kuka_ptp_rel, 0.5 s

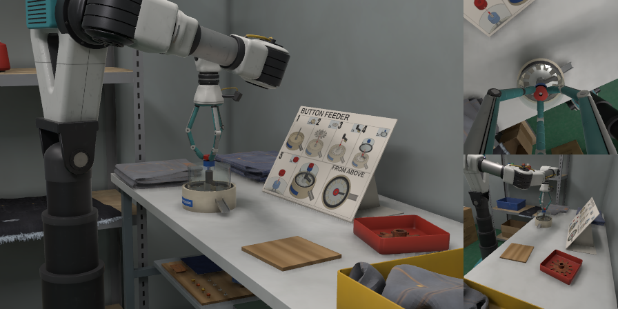R joints 74 4 -79 76 -108 95 49, 486 147 148, 0 0 -100, -94 -35 0, 24, tips 0 -19 198, 15 11 199, -16 9 199. Torso joints 433. Base. Camera -540 -1318 467, 59 79 -17, 80 -60 0

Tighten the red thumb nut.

PTP_REL {A1 -4.29, A2 -0.35, A3 6.04, A4 0.82, A5 -5.47, A6 3.84, A7 57.48}
GRIP(9.8)
SET_index({index_x 0.3, index_y -1.6, index_z -0.8})
